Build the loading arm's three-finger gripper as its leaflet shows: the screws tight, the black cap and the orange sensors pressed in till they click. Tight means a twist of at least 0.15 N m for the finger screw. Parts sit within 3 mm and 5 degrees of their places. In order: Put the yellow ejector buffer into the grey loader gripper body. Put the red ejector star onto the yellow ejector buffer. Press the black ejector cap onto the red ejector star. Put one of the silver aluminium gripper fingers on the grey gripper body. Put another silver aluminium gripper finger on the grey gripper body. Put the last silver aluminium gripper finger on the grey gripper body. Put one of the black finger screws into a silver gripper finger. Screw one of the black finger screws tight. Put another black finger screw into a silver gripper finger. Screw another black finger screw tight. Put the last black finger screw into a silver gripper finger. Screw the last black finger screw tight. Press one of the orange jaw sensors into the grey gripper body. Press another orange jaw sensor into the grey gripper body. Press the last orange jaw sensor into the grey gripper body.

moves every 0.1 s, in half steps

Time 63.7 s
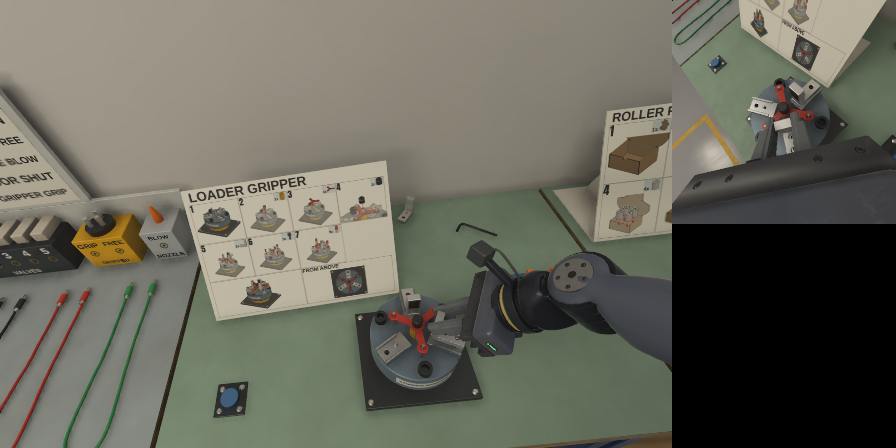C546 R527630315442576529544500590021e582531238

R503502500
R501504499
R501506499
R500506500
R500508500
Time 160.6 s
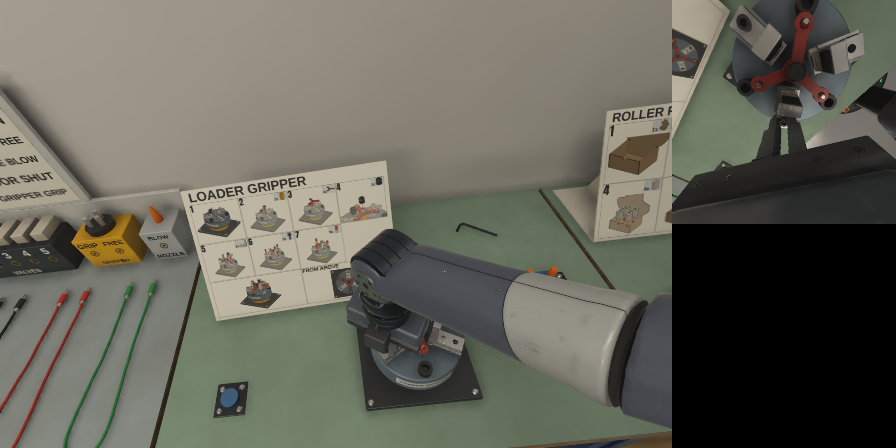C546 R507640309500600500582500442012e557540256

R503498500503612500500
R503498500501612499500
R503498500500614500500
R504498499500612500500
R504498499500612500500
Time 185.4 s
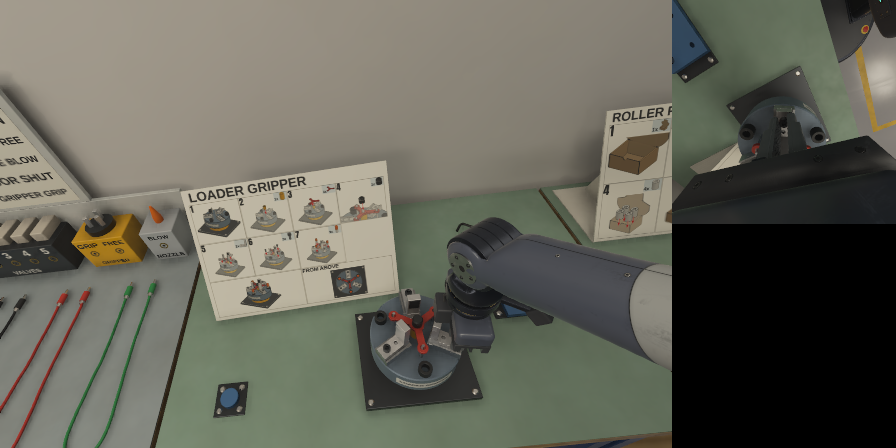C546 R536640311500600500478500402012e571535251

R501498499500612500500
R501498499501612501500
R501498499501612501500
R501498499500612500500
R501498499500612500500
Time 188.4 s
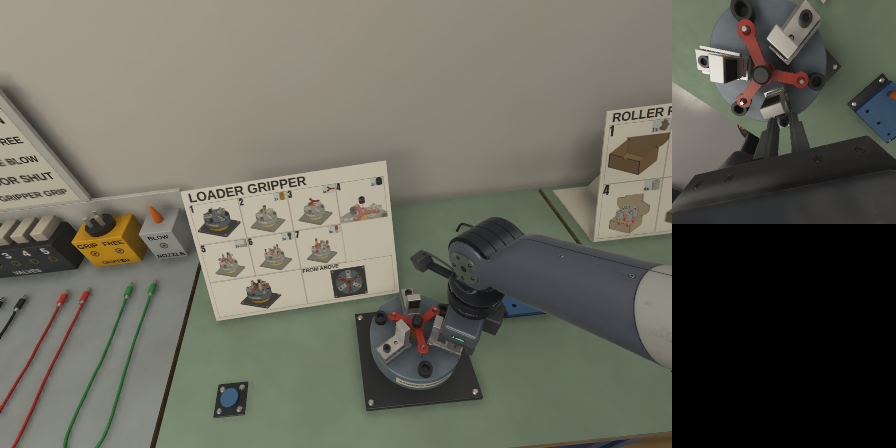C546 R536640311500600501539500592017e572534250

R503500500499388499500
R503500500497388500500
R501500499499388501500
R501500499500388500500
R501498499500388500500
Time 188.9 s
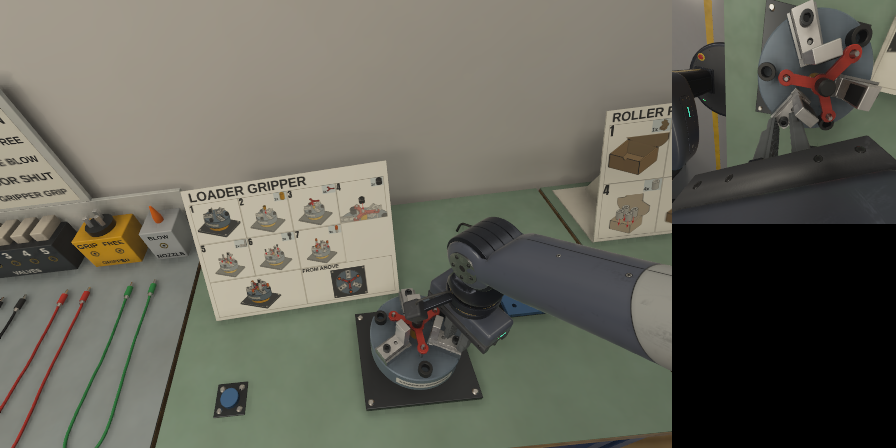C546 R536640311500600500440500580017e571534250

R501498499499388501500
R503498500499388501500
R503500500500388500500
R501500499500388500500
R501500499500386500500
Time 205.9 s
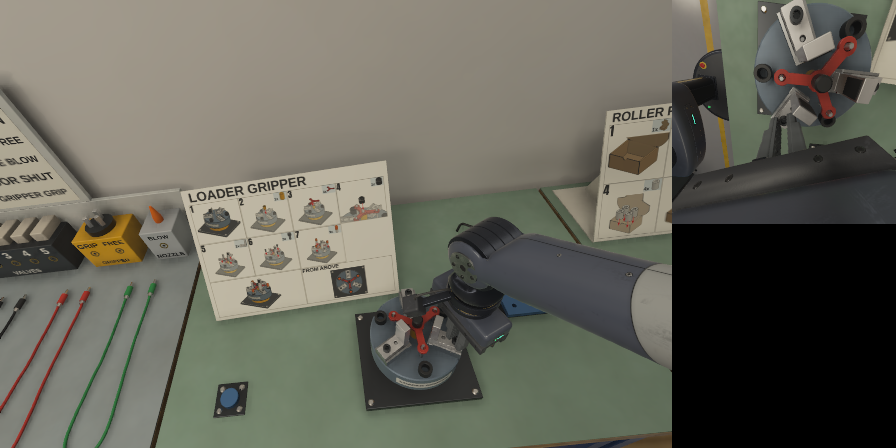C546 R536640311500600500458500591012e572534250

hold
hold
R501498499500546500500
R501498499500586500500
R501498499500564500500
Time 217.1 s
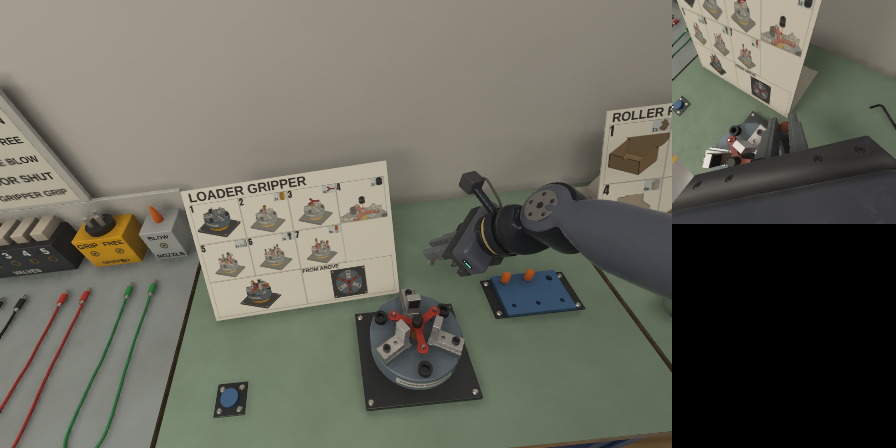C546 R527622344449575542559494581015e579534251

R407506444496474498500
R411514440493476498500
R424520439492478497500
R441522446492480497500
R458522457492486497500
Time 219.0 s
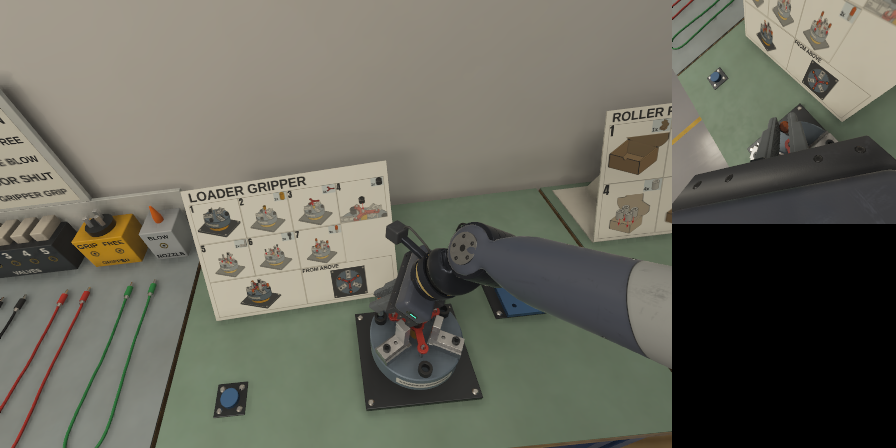C546 R504632327444580523538500592015e570536253

hold
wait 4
R500502497
R500506497
R500508497
R501506499
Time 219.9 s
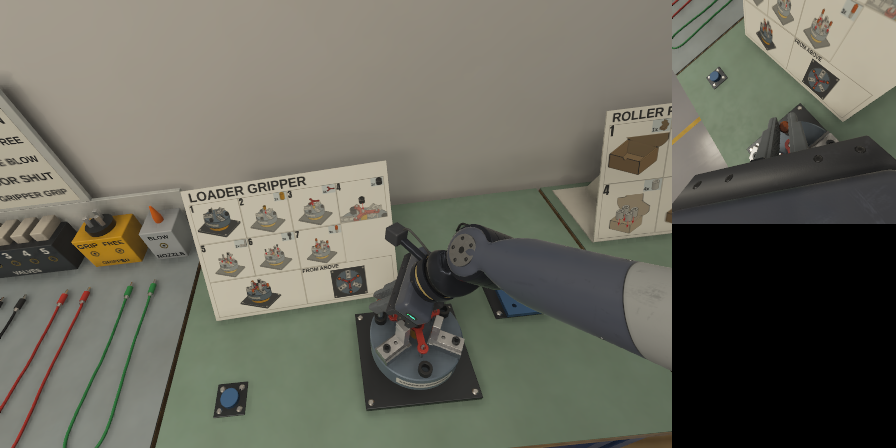C546 R504633327444580523538500592015e570536254

R501506499
R503508500
R501514499
R501520499
R501530499
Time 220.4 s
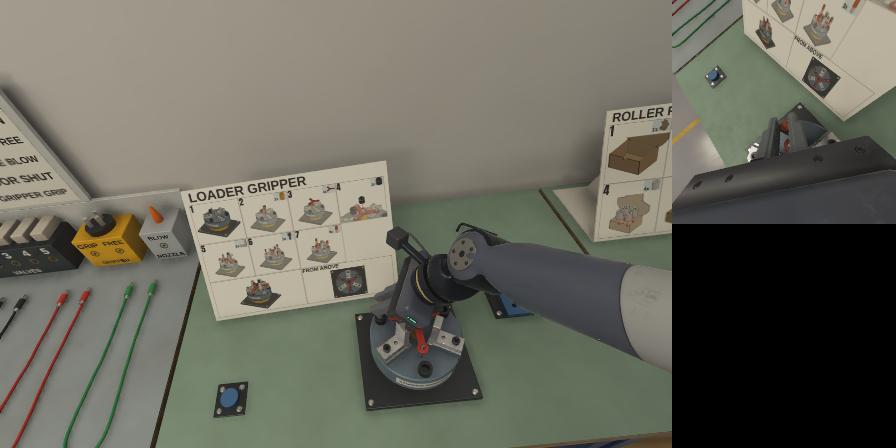C546 R504635326444579523539500592015e569537255

R500524500
R501516499
R501518499
hold
hold
R501508499
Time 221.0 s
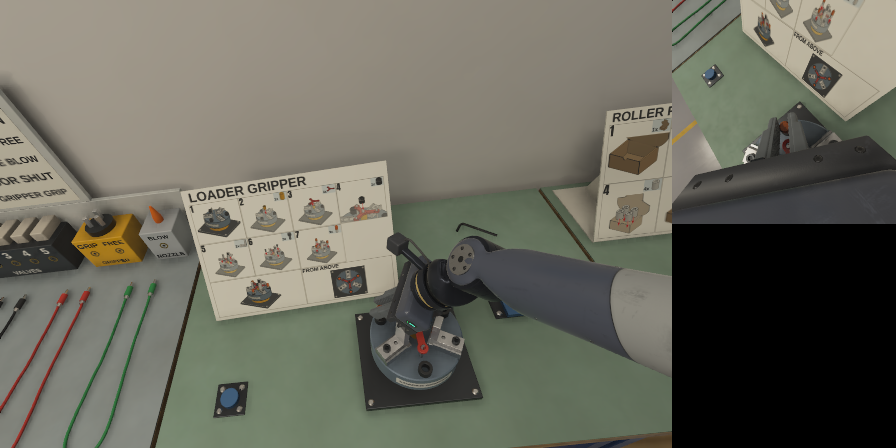C546 R504638327443579524539500592015e569537257

R501500499
R501498499
R501496499
R501494499
hold
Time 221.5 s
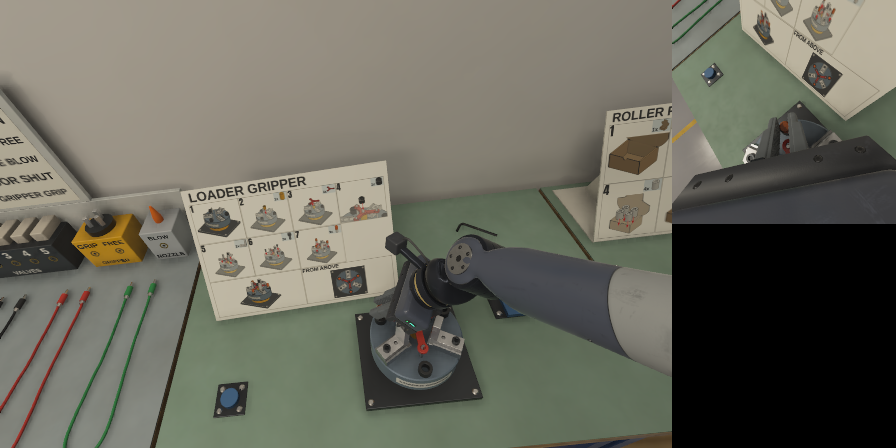C546 R504638327444580523539500592015e569537256

hold
R501494499500500500510
R501494499500500500508
hold
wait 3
R503480500
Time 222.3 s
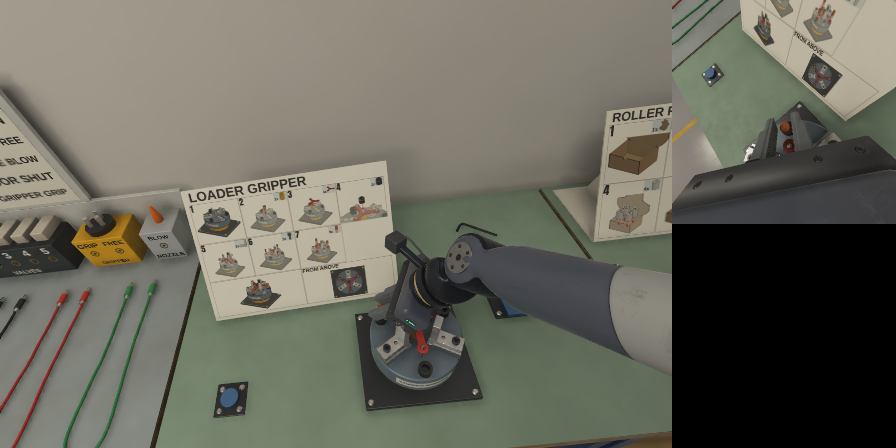C546 R504637327444580523538500592023e569537256

R510458502501502501508
R533444510507508502500
R558438520511516506500
R579440528511524506500
R592448533511526503500
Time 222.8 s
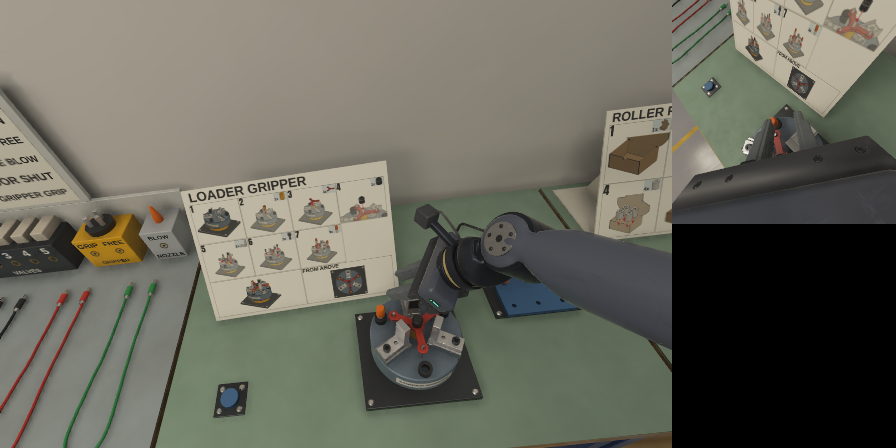C546 R512625330444576532546497589031e577533246

R597462536510528502500
R603474539507530502500
R606488540504532502500
R608500540503532500500
R608512540500530500500
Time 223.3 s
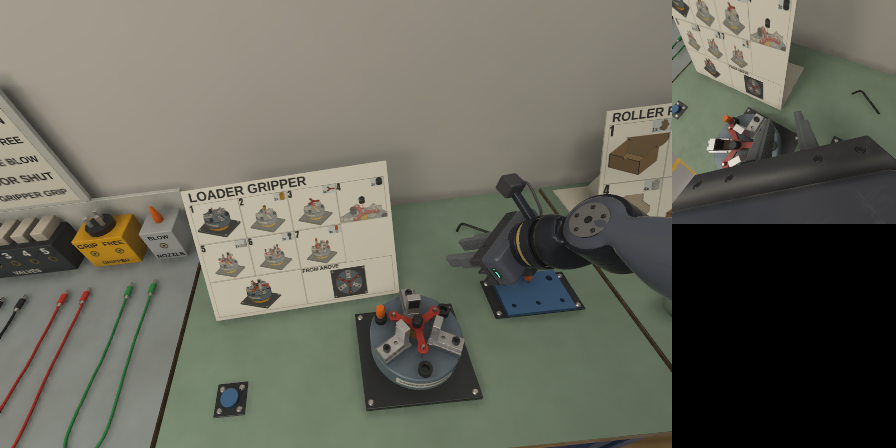C546 R540617340454573551569493572031e583531239

R604522538499530499500
R601536538496530498500
R600546536493528498500
R596556535490526498500
R588562532490526498500
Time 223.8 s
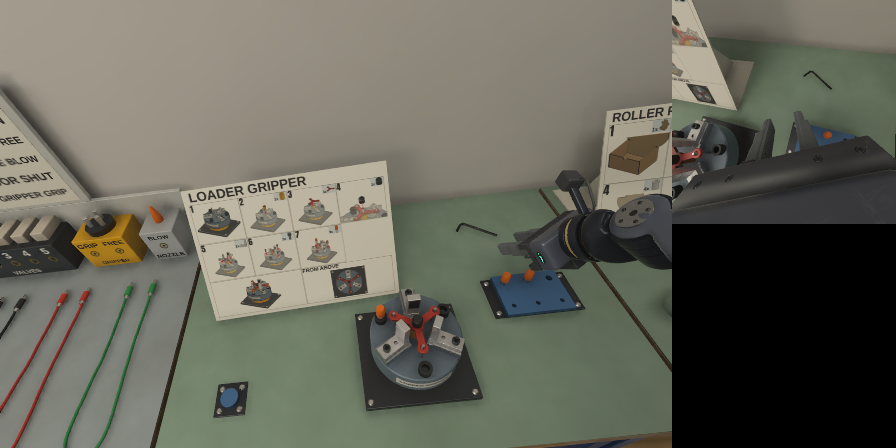C546 R570627351470576558586495550031e587533248

R579572528487524498500
R571578525486520499500
R556574520489516499500
R540560512492512500500
R525542507494508500500
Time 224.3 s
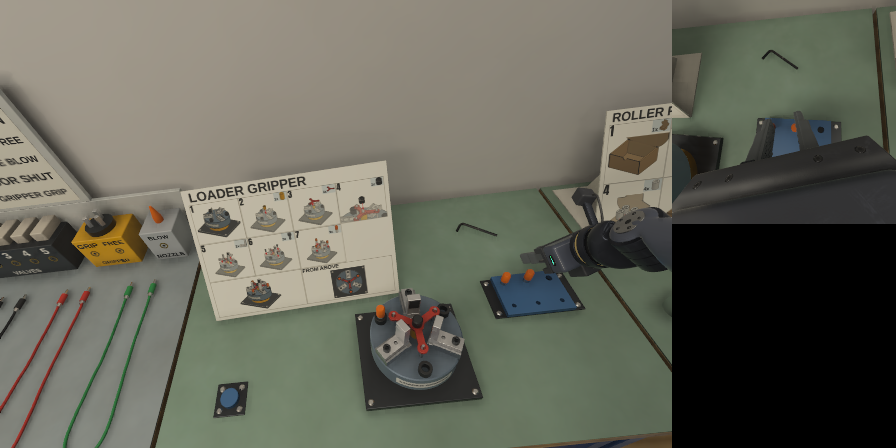C546 R586645356480581554593499536031e591539265

R514524504496504498500
R506510500
hold
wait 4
R500500497
hold
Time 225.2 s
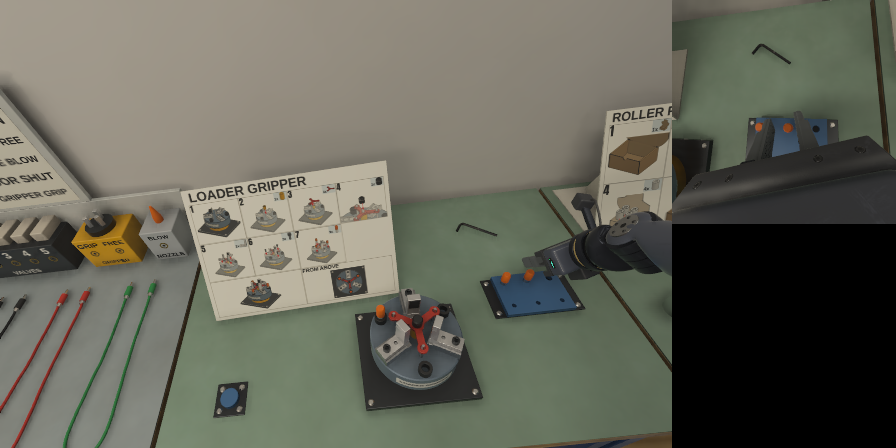C546 R588650357482583553594500533031e592541268

hold
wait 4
R499516499
R497532497
R499536499
R500532500
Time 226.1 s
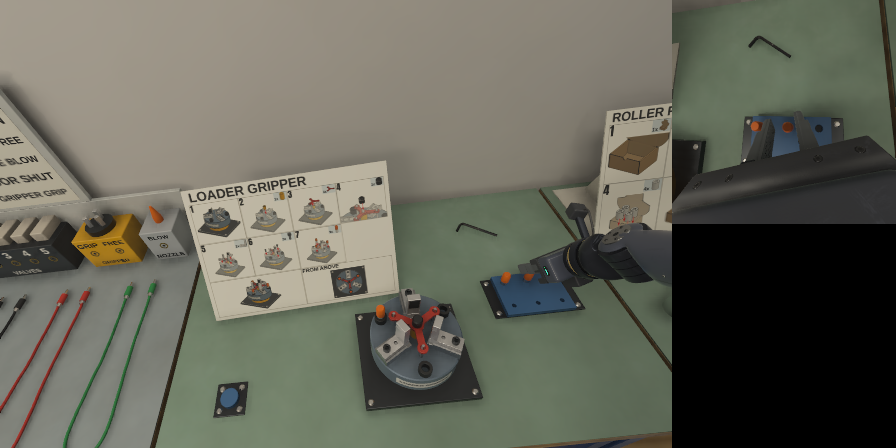C546 R588656357482583553594500533031e592543271

R501526499
R500520497
R500510497
hold
hold
R501498499500500500478
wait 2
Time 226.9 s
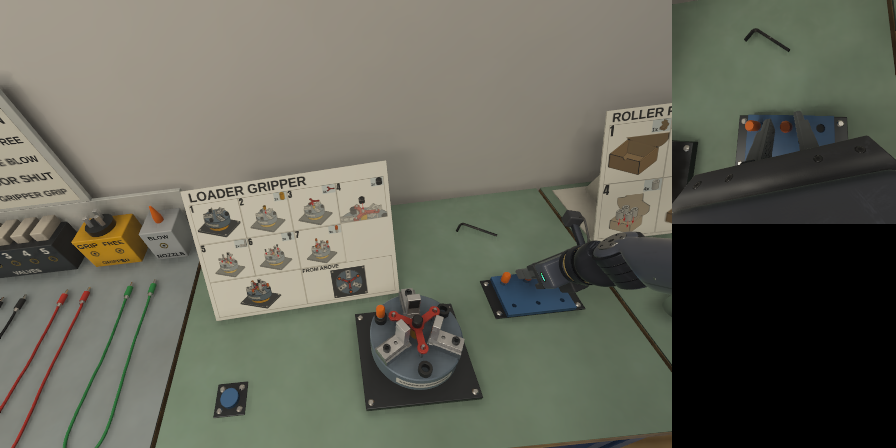C546 R588660357482583553594500533031e593545274

hold
hold
hold
hold
hold
R500498500501500501494
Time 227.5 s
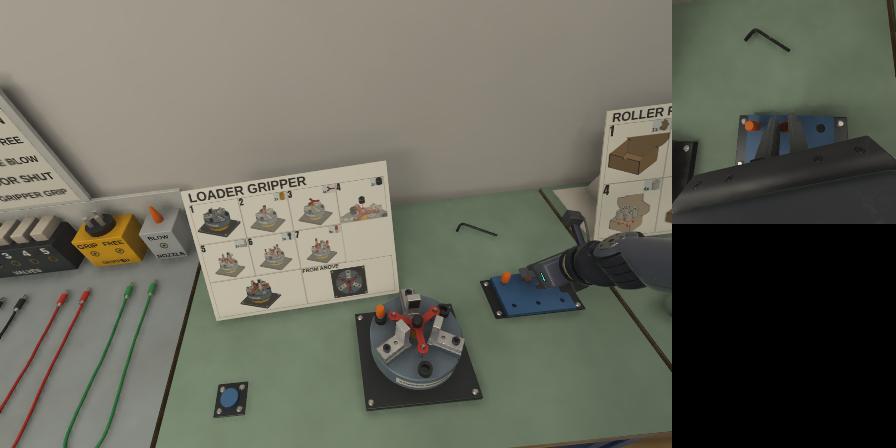C546 R588660357482583553594500533015e593545274

R500492500
R501482499
R501470499
R500462497
R500462497
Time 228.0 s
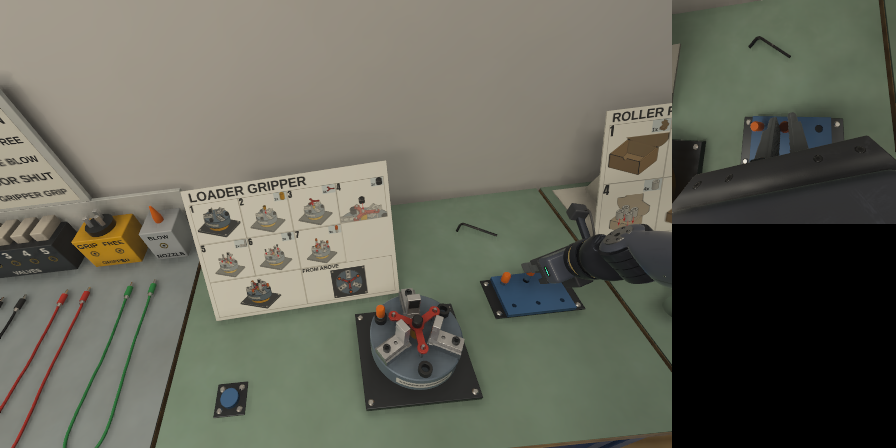C546 R588654357481583553594500533015e592542271

R500466500
R500480500
hold
hold
R490488495505508506500
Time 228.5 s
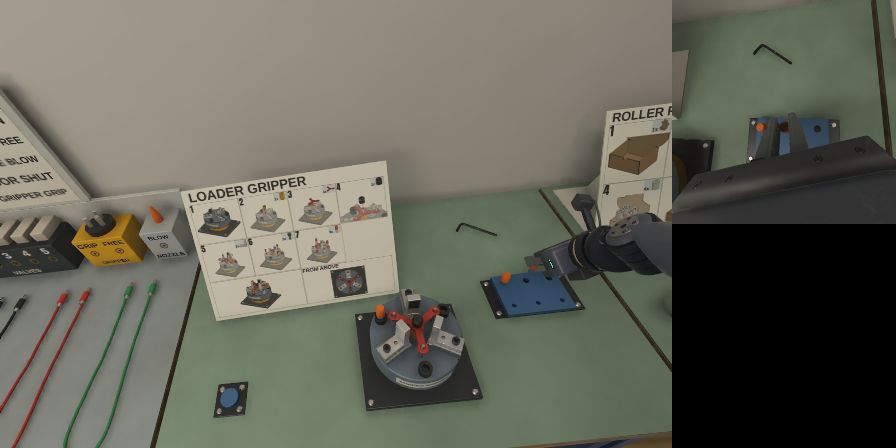C546 R588650357481583553594500533015e592541268

R478472488514518509500
R462456478521524508500
R451450472524526506500
R455460474518518500500
R464472478515506492500
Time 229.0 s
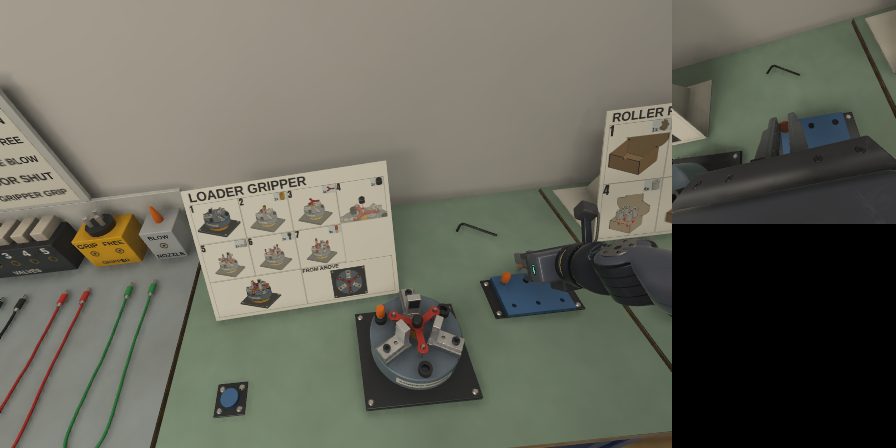C546 R578640352489572569599501515015e586535256

R471480483511498488500
R471480483511498488500
R470476484512498489500
R455470476515504492500
R434464465517514495500
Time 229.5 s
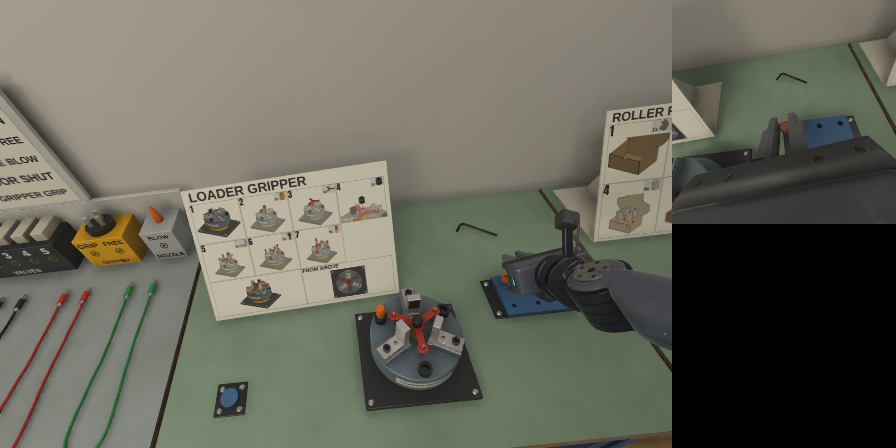C546 R570635348495566575598490515015e582533248

R426464459511522501500
R430472461501528507500
R431478462492532512500
R429486459484536515500
R426494456475538517500
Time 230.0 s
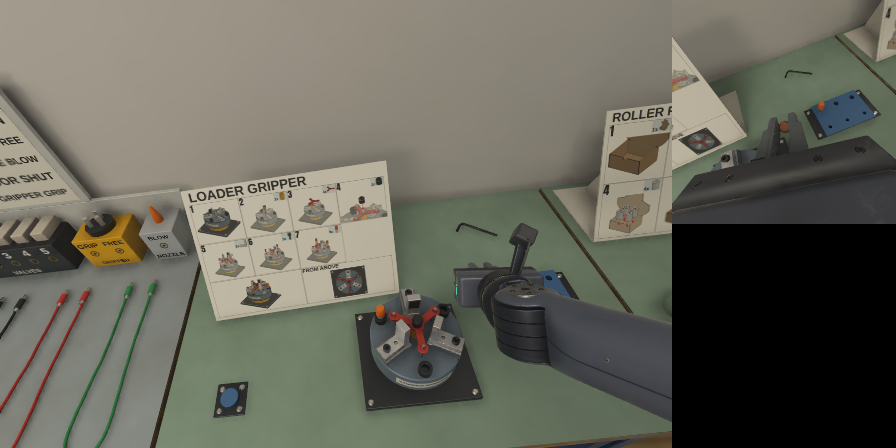C546 R548627336513565574599495487015e576532241

R435504461469534517500
R451510472470526514500
R468510483477518510500
R481510490483512508500
R493514495
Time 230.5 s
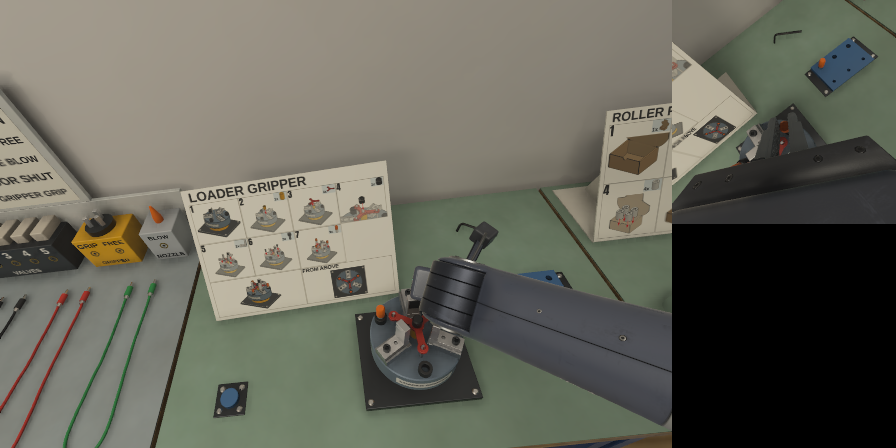C546 R535629329519582553594500466015e570533245

R501516499
R503512500
R503508500
R501504499500502500500
hold
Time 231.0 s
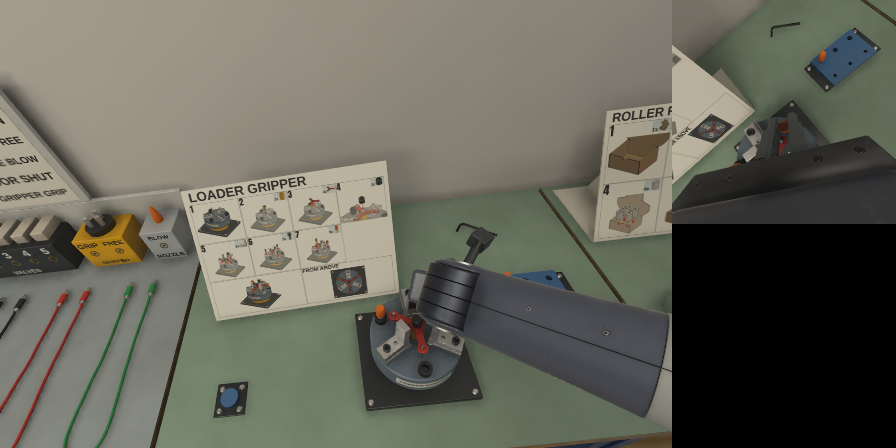C546 R535632329519583552594500465015e568534246

hold
R503498500
hold
hold
R503498500
R504498502
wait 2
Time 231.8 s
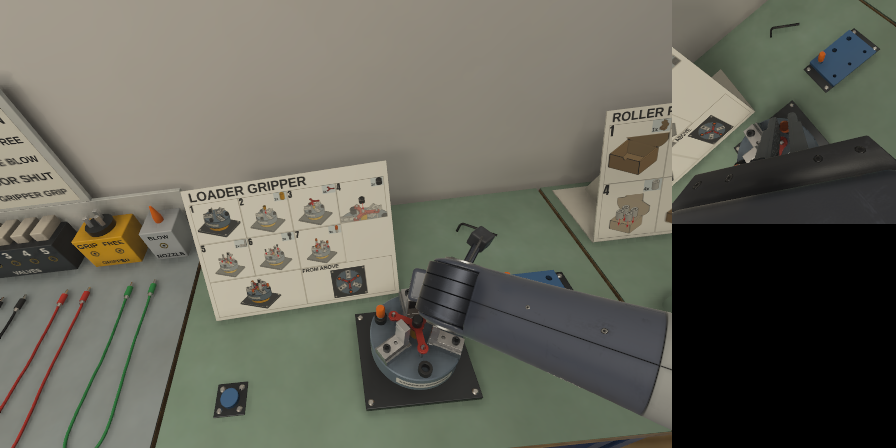C546 R536632329520583552594500465015e568534246

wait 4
R501504499
R501510499500500503500
R501510499
R503506497
R501506499
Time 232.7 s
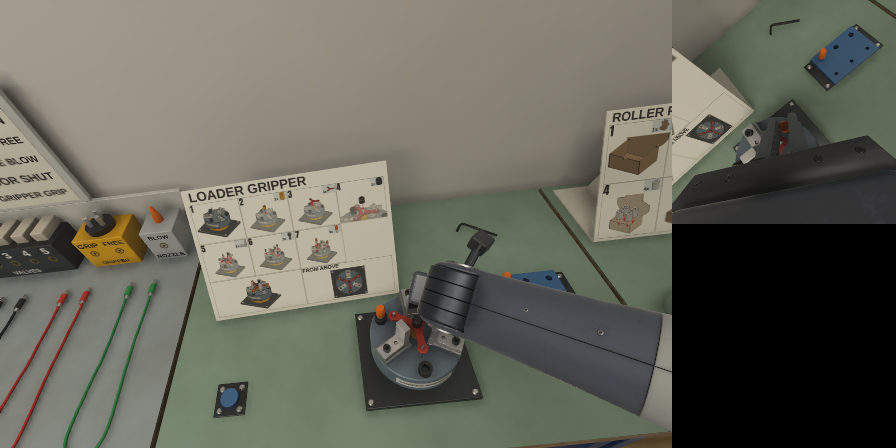C546 R535634329519583552594501465015e568534247

R501508499
R501514499
R501518499
R501522499
R503520500
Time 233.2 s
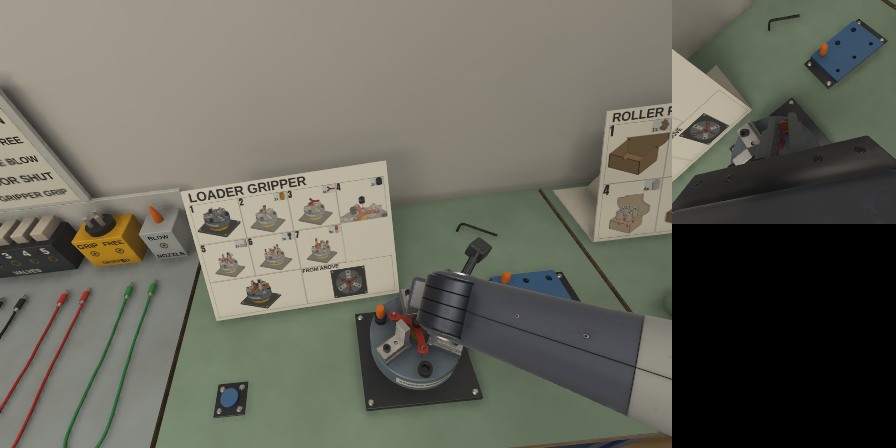C546 R535637329519583552594501465015e566535249

R501516499
R501518499
R501518499
R503516500
R503508500
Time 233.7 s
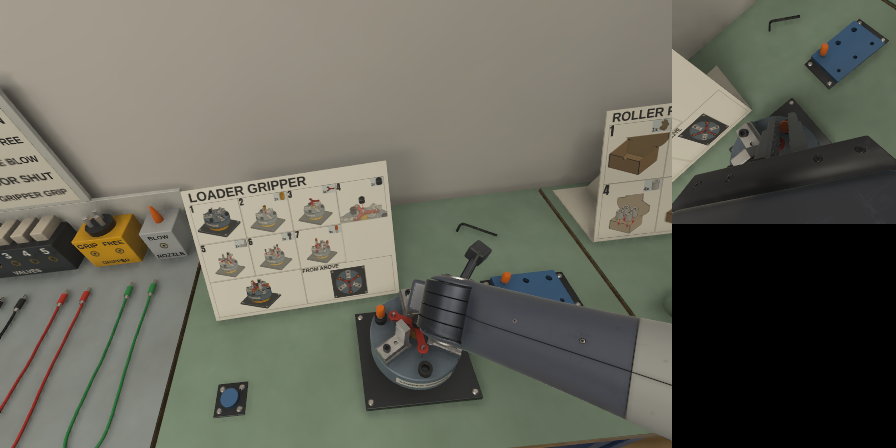C546 R535638329519582553594501465015e566535249

R501500499
R501496499
R501494499
hold
hold
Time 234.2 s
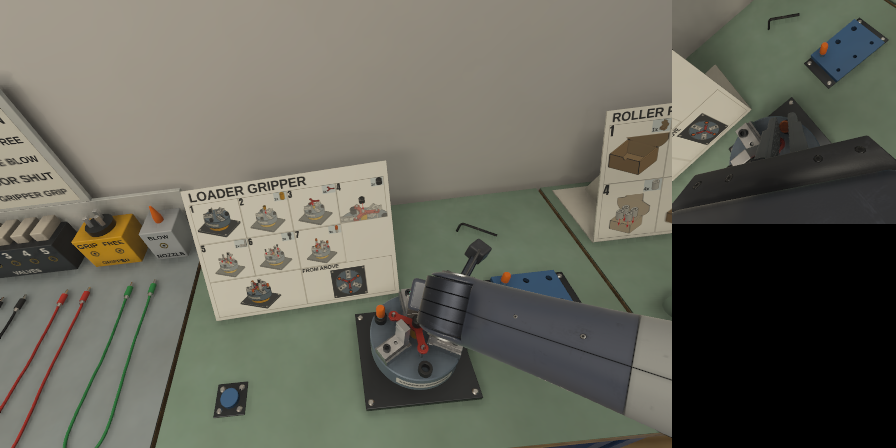C546 R535638329519583552594501465015e566535249

R501494499500500500510
R501494499500500500508
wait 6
R501500499
hold
hold
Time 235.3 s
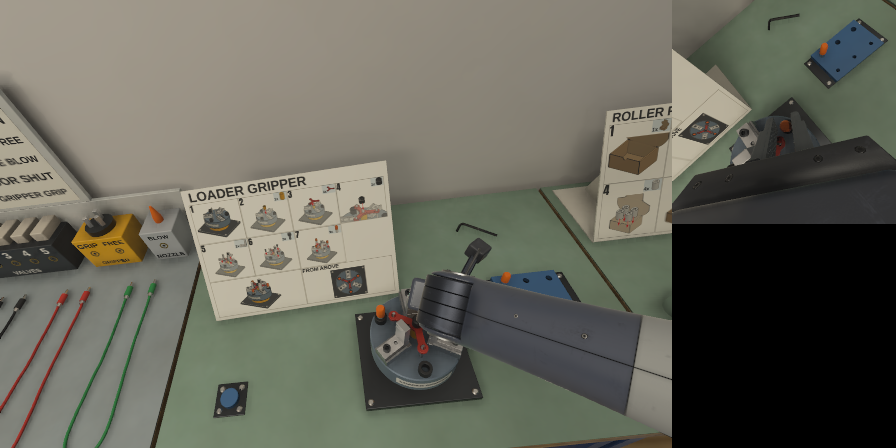C546 R535638329519583552594501465023e566535249

R504482499
R511466503503500500507
R537468523505500503500
R563482540508502503500
R581502551507502499500
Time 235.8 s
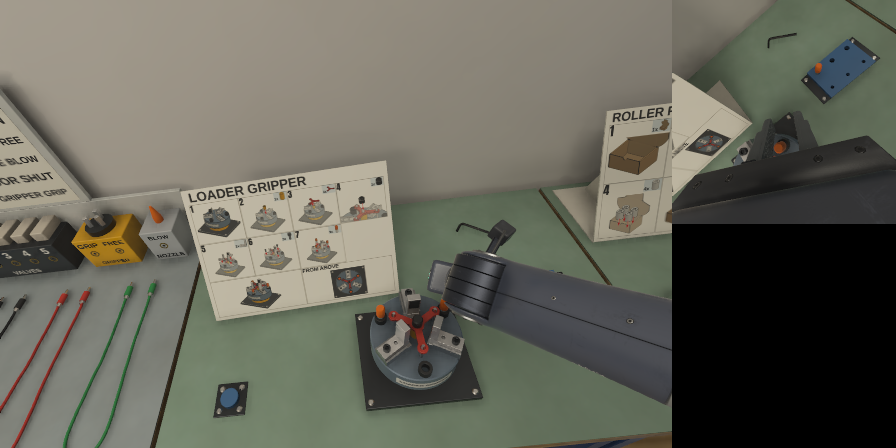C546 R543632334518582555593503464030e571534247

R584520554506502497500
R584532554503502497500
R582540553500500497500
R581544551
R577548549500500497500
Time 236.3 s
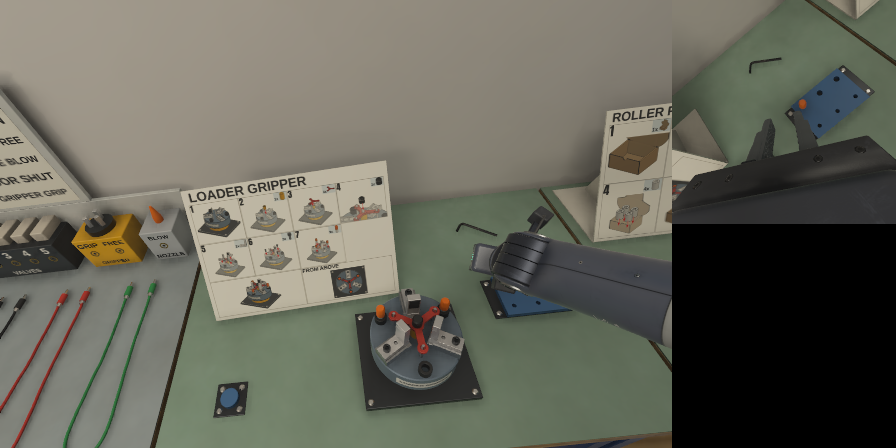C546 R565641348520580556593502464030e575536257

R564544542500498497500
R549536531500498497500
R534524520
R521516511
R510506505500500500500
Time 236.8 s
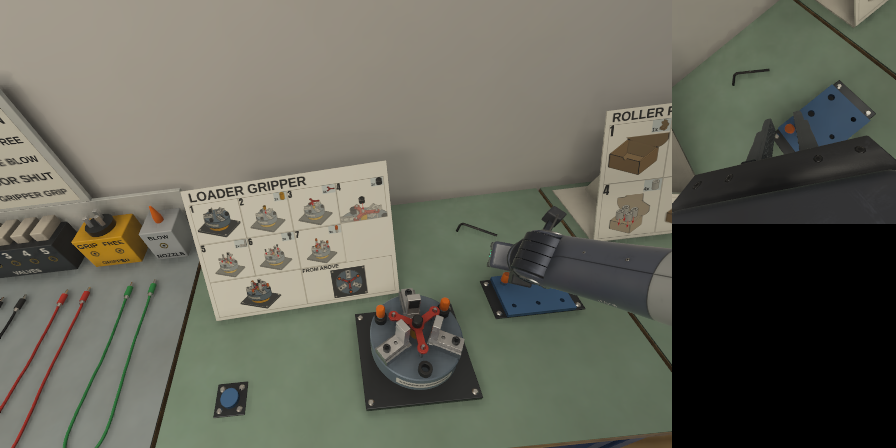C546 R577650356521580556593500465030e577541267

hold
hold
hold
hold
hold
R499498499
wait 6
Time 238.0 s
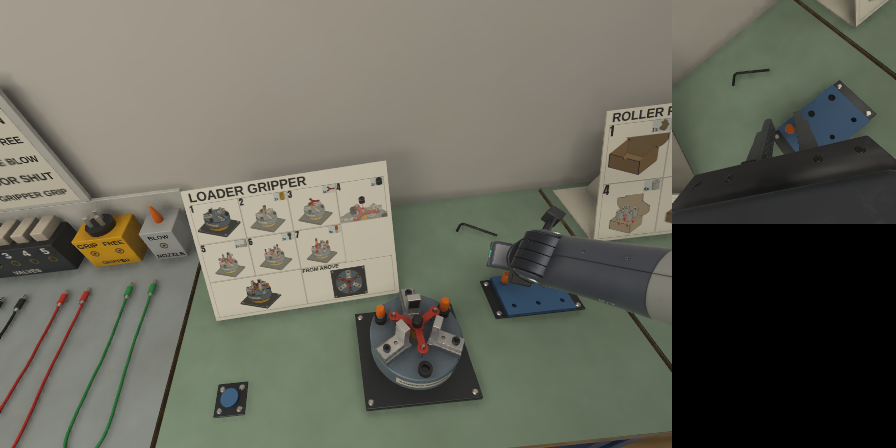C546 R577650356521580556594500465030e577541267

R502516496
R502532496
R501538499
R501536499
R501528499
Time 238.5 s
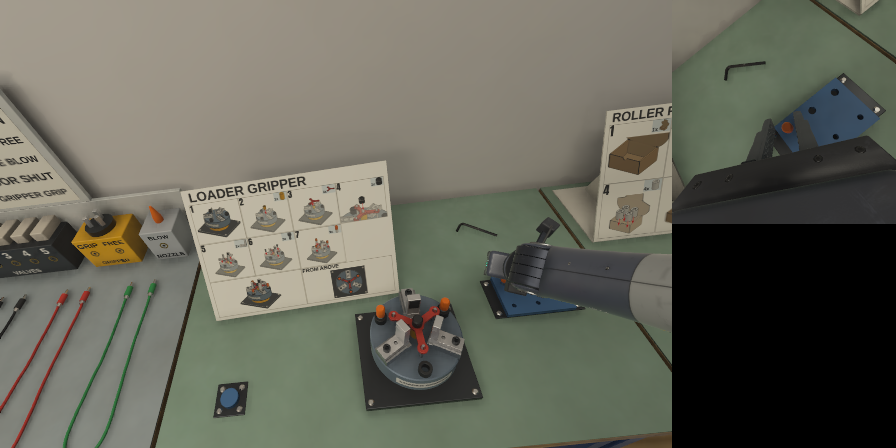C546 R577657356521580556593500464030e576544272

R500520497
R500510497
hold
hold
R501498499500500500479
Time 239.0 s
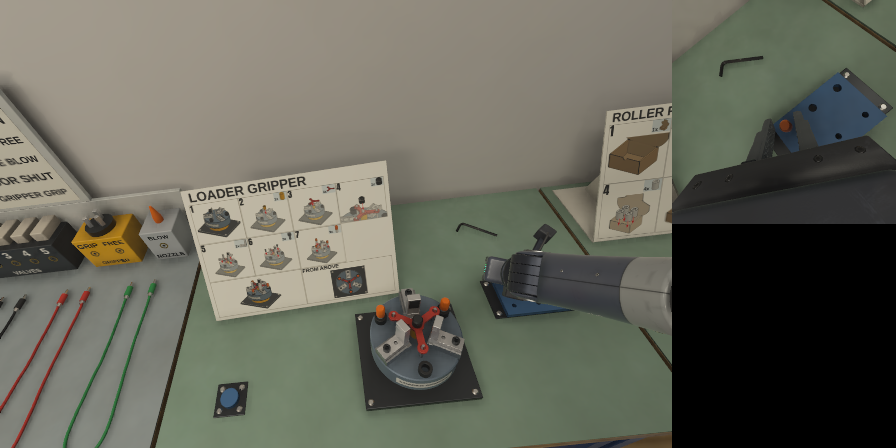C546 R577660356521580556594500465030e575545274

hold
hold
hold
R501498499
R501492499500500500493
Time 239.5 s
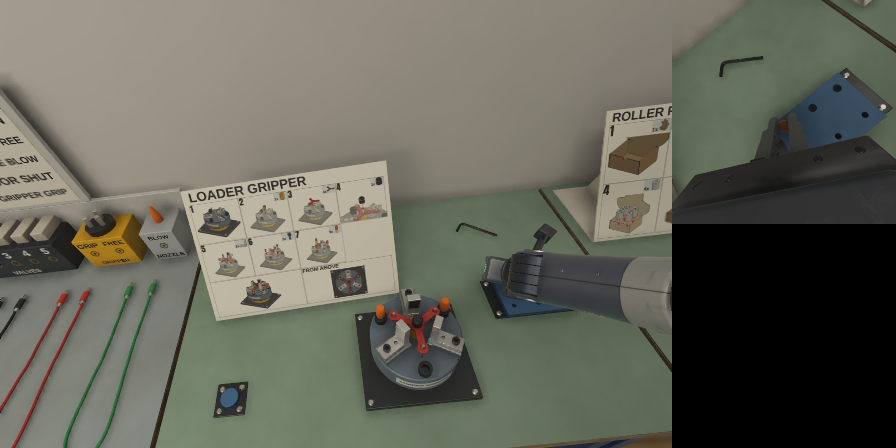C546 R577660356521580556594500465015e575545274

R501482499
R501470499
R501462499
R501462499
R501466499
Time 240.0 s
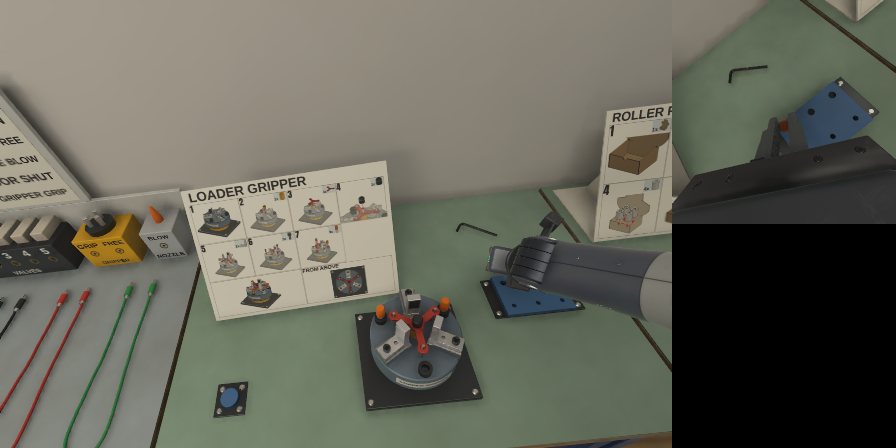C546 R577652356521580556594500465015e577542269

R501480499
hold
hold
R497486484500498500500
R493470466
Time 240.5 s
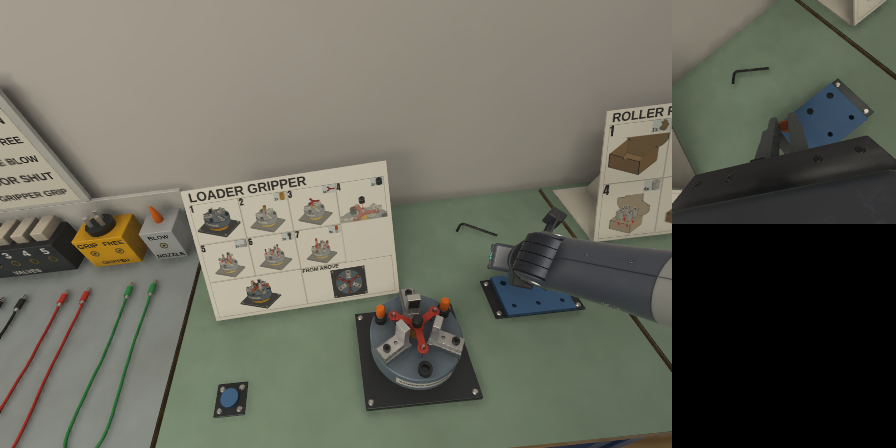C546 R577649355521580556594500465015e577540266

R486456445503496500500
R478450434503494500500
R469446423504490502500
R460448417504488502500
R453452415504484502500
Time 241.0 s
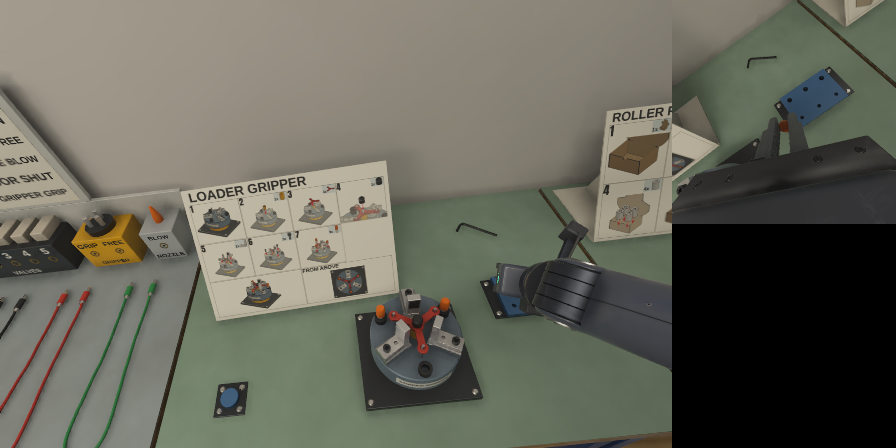C546 R568635334516578561596502473015e580532244

R445458418501480501500
R438464419501478501500
R431470420503474503500
R425478425503472503500
R417484429500470503500
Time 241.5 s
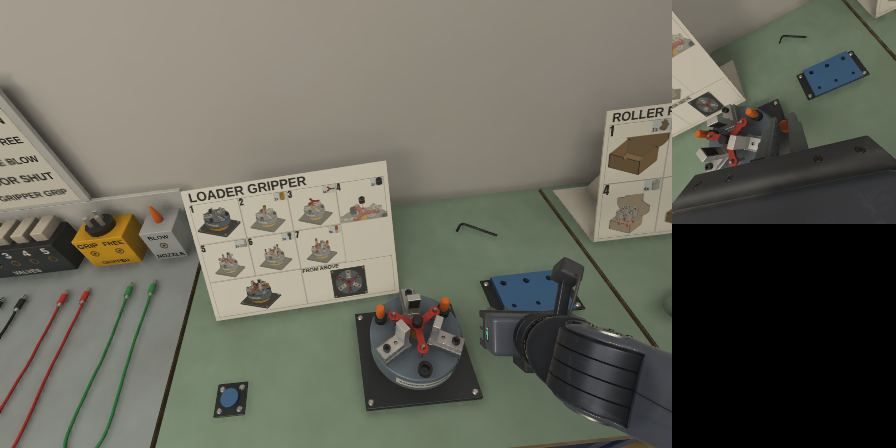C546 R549626313500576565600503496015e588529223

R410490436497470500500
R407498444496470498500
R407508463495474497500
R415514477493480495500
R434516492493486495500
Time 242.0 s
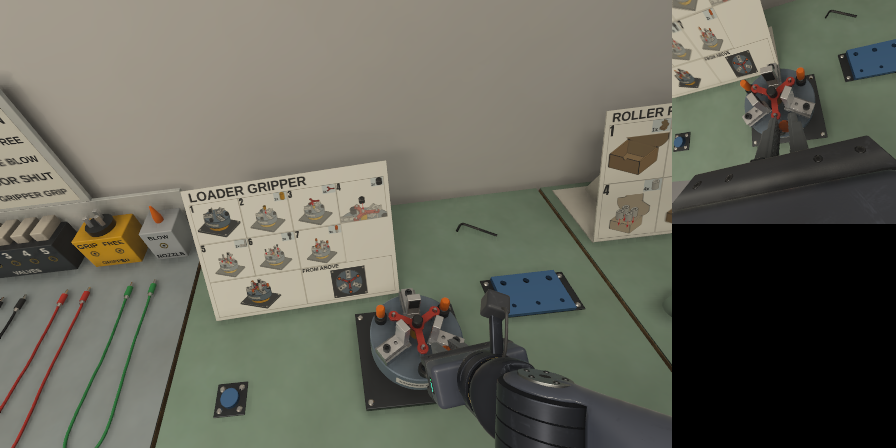C546 R525627302488579561598500518015e586529225

R457514501496492498500
R480516505497496500500
R494518503
R500514500
R501508499
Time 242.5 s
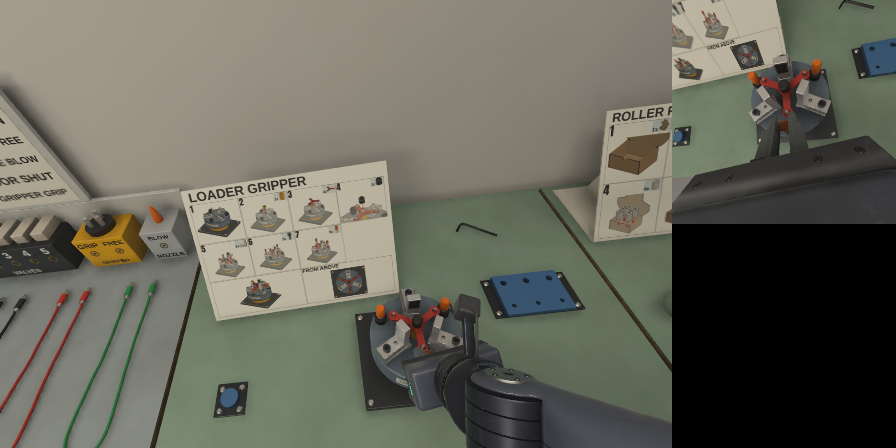C546 R521631303487580559598500521015e580530230

R503504500
hold
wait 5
R503502500
R504504502499500501500
R503504500
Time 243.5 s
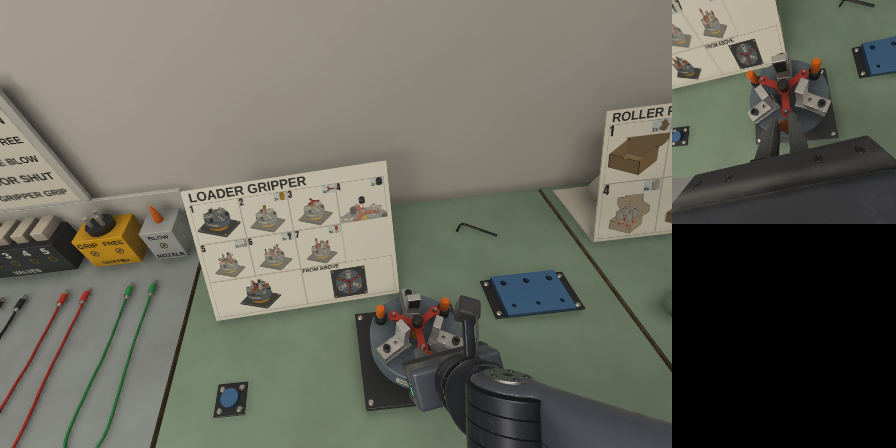C546 R522632303487580558598500521015e579530230

R503504500
R501504499
R501506501
R501506501
R503508500
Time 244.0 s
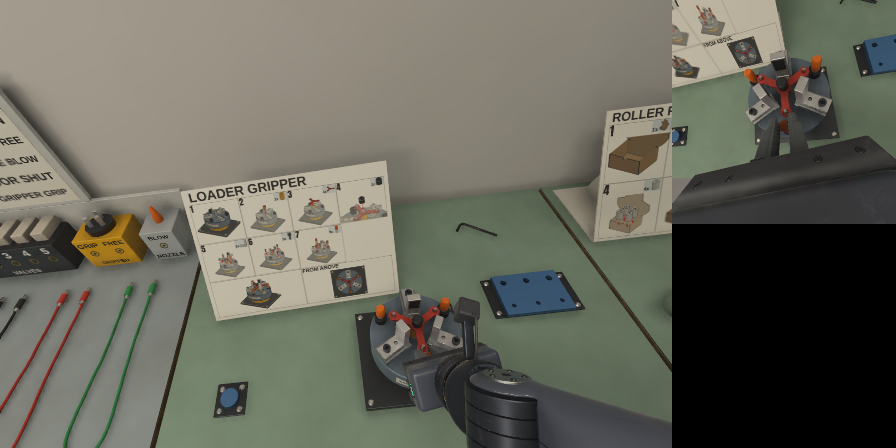C546 R522634303487580558598501521015e578530231

R501514499
R501518499
R501520499
R501520499
R501516499
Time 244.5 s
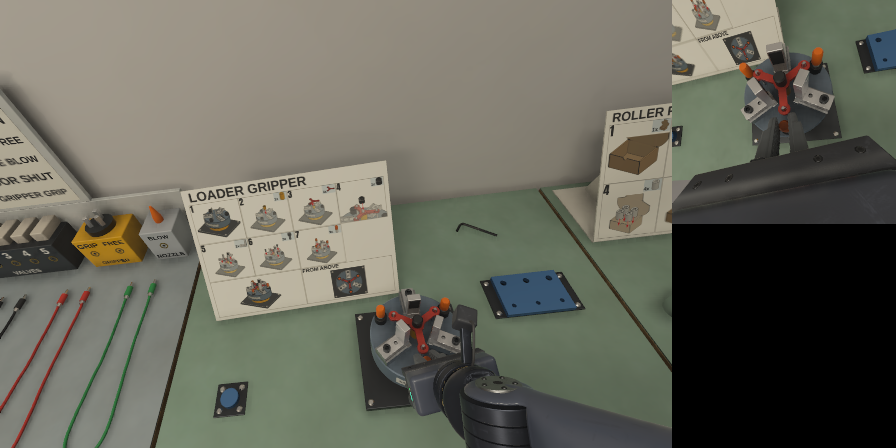C546 R522638303487580559598501521015e576530233

R501516499499500501500
hold
hold
R501506499
R501500499
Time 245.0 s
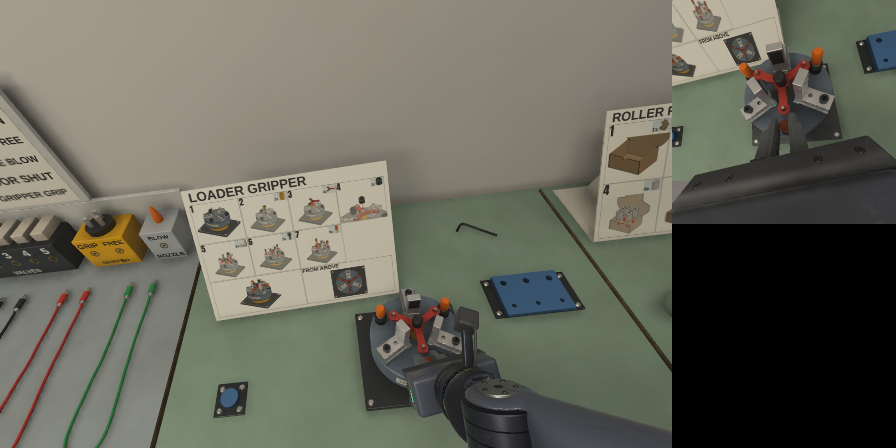C546 R522638303486579559598501521015e576531233

R501496499
R501494499
hold
hold
R501494499500500500510
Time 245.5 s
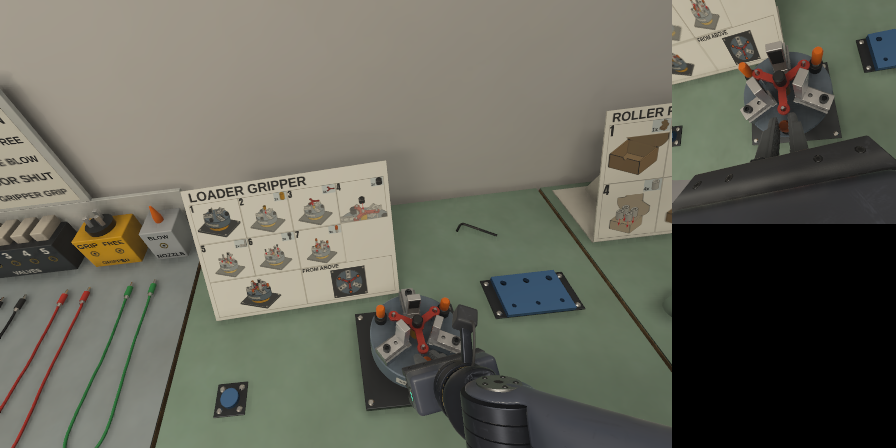C546 R522638303487580558598501521015e576531233

R501494499500500500508
R501494499
hold
hold
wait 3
R503502500
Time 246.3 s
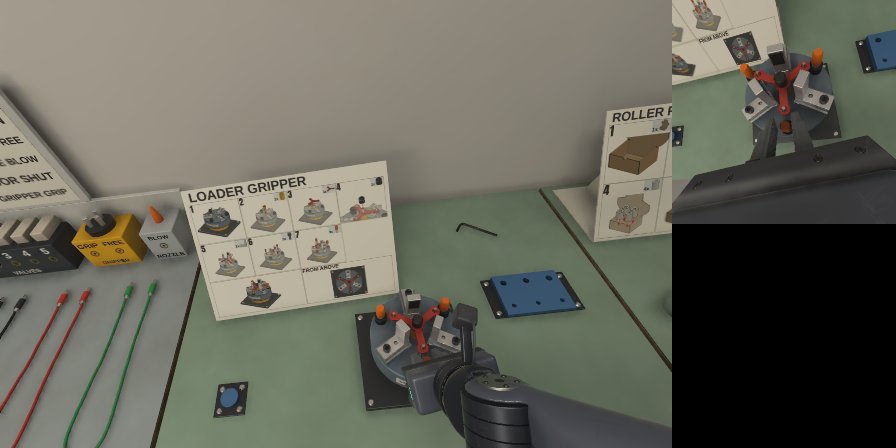C546 R522637303487580558598501521023e576530233

hold
R503500500
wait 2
R503484500
R503468500501500501527
R507450496
